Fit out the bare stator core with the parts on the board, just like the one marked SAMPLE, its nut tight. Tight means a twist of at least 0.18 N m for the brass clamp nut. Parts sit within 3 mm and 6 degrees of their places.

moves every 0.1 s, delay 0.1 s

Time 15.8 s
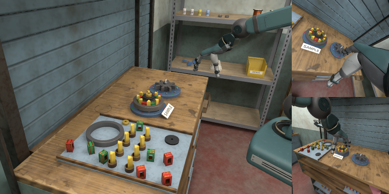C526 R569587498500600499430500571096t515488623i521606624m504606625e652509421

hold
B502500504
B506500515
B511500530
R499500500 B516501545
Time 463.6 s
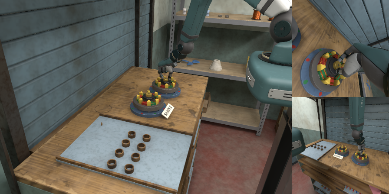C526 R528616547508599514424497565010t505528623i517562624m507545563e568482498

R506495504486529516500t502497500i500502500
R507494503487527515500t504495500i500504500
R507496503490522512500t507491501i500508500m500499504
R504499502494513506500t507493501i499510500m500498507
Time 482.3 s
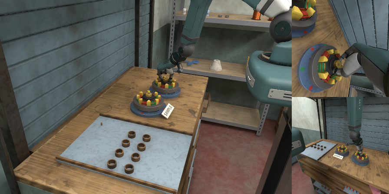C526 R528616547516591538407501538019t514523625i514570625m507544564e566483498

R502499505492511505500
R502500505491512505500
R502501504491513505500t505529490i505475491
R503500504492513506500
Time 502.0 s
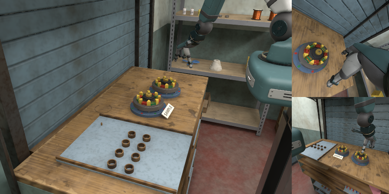C526 R550594550507600504443500582072t515488623i516606624m506543574e585463491

R499520499
R499531499
R498537499
R498540498
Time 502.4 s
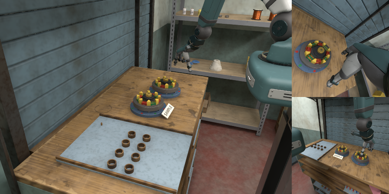C526 R550602550507600504443500582072t515488623i516606624m506543574e583468495

R498538497500499500500
R497528497
R497517496501499500500
R497507496501499500500
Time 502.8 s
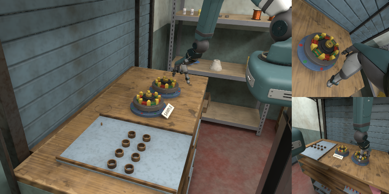C526 R549617549507600504442501582072t515488623i516606624m506543574e578480503

R497502497500499500500
R497500497
hold
hold
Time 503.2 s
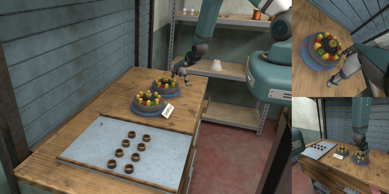C526 R548619547506600504441500581072t515488623i516606624m506543574e576481503

hold
R501500501
R502500502
R503500503500501500500
R503500503
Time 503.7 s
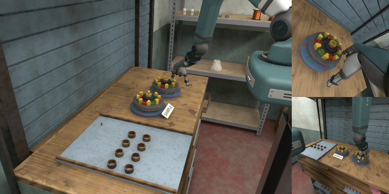C526 R548619548507600504441500581072t515488623i516606624m506543574e577481503

R502500502
hold
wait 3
R498500499
R497500497500499500500
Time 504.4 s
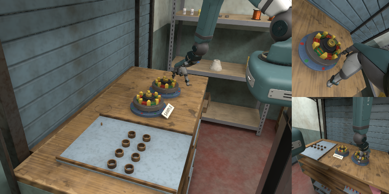C526 R549619548507600504442500581072t515488623i516606624m506543574e577481504

R497500496
R498499497
R498499498
R498500498500499500500
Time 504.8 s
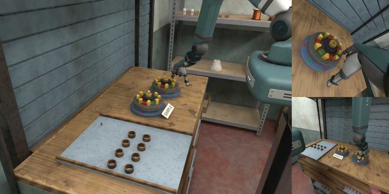C526 R548619547506600504441500581072t515488623i516606624m506543574e576481503

hold
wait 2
Ri500499500
hold
hold
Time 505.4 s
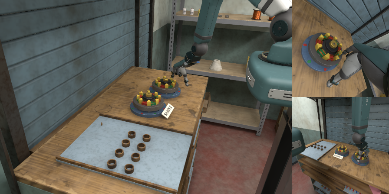C526 R547619547506600504441500580072t515488623i515606624m506543574e576481503

hold
hold
Ri501500500
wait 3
Ri501499500
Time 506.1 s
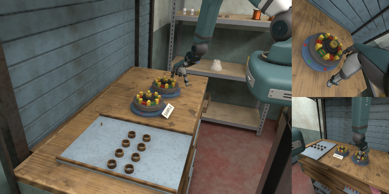C526 R547619547506600504441500580072t515488623i515606623m506543574e576481503

Ri501498500
Ri501497501
Ri501496501
Ri501494502
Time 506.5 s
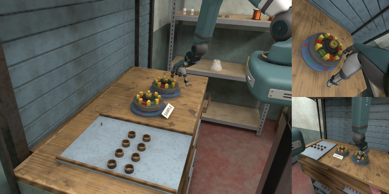C526 R547619547506600504441500580071t515488623i515604623m506543574e576481503

Ri501493502
Ri501493502
Ri501493502
Ri501494502
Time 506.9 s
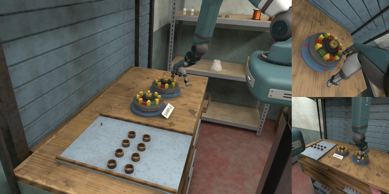C526 R547619547506600504441500580068t515488623i516598625m506543574e576481503

R499499499i501495501
Ri500495501
R499499499
R499499499i500499500
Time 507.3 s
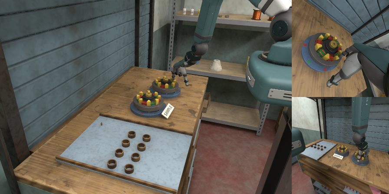C526 R547618547506600504441500580065t515488623i516592627m506543574e576481503

Ri500504500
Ri500510498
Ri500512497
Ri500514496
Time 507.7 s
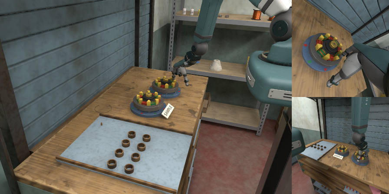C526 R547618546507600504440501580066t515488623i515594627m506543574e576481503

Ri501514495
hold
Ri500502500
Ri500499501
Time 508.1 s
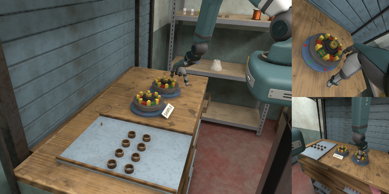C526 R547618547506600504440500580073t515488623i516608622m506543574e576481503

hold
hold
hold
Ri500499501
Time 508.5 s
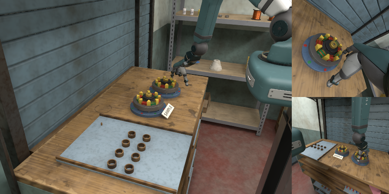C526 R547618547506600504440500580072t515488623i515606623m506543574e576481503

hold
Ri500498501
hold
hold
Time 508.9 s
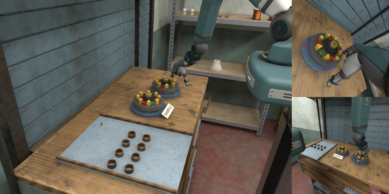C526 R547618547506600504440500580071t515488623i515606624m506543574e576481503

R501500501
R502500502500501500500
R502500503
R502500503i500501500
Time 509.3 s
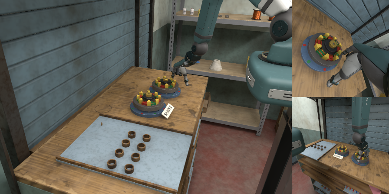C526 R548618547506600504441500581071t515488623i515605624m506543574e576481503

R503500503500501500500
R503499503
R503499504500501500500
R504498504
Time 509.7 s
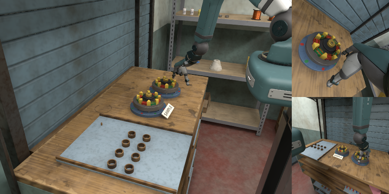C526 R549618549506600504442500581071t515488623i515604624m506543574e577481504

R503499503500501500500
hold
hold
hold
hold
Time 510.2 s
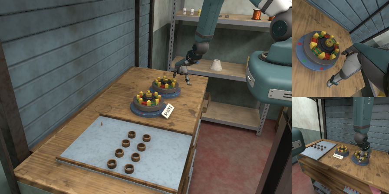C526 R549618550506600504443500582071t515488623i515604624m506543574e578481504

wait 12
R498493498500499500500
R495487496500498500500
R490490490500497500500
R486496486500496500500
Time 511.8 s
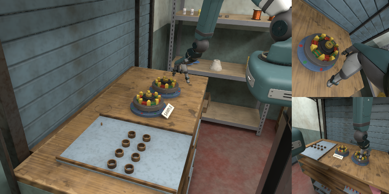C526 R548614548506600504441500581071t515488623i515604624m506543574e578478502

R487501486500496500500
R490503489500497500500
R494505493
R498506498
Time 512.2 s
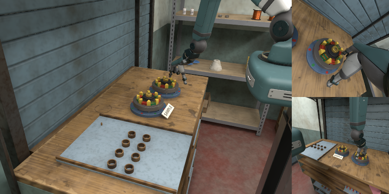C526 R543615543506600505437500578071t515488623i515604624m506543574e575477500

R500504501
R501502502
R502500502
R502500502500501500500
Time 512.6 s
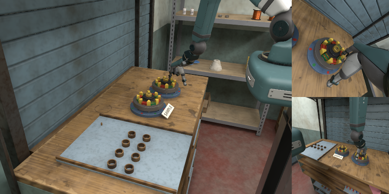C526 R543617543506600505437500578071t515488623i515604624m506543574e574479500

R502500502
R502499502
R501496501
R500494500
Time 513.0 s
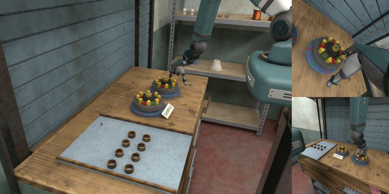C526 R544616544506600505438500578071t515488623i515604624m506543574e575479501

R500493499
R500493499
hold
hold
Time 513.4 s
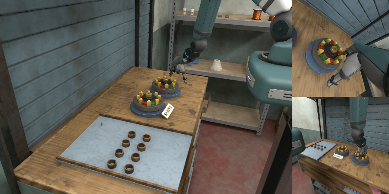C526 R544613544506600505438500578071t515488623i515604624m506543574e576477499

hold
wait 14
R500492501
R501483502
R504474504500502500500
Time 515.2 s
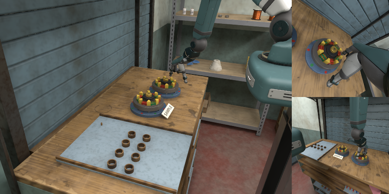C526 R544612544506600505438500578071t515488623i515604624m506543574e576475499

R507468507
R508466509500503500500
R508467509
R507474507500502500500
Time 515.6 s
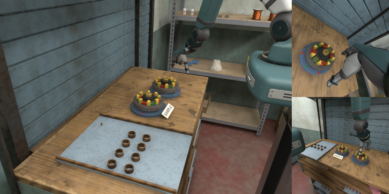C526 R546600547506600505440500580071t515488623i515604624m506543574e582466493

R505482505
R502491503
R501497502
hold
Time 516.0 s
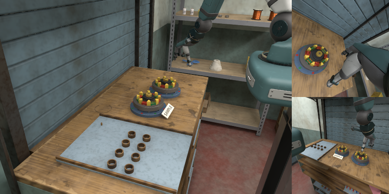C526 R548591549506600505442500581071t515488623i515604624m506543574e586461489

hold
hold
hold
hold
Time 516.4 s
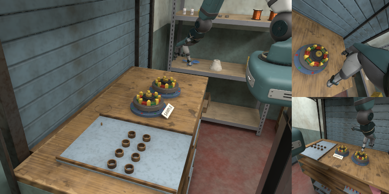C526 R549591549506600505442500581071t515488623i515604624m506543574e586461489

hold
hold
hold
hold
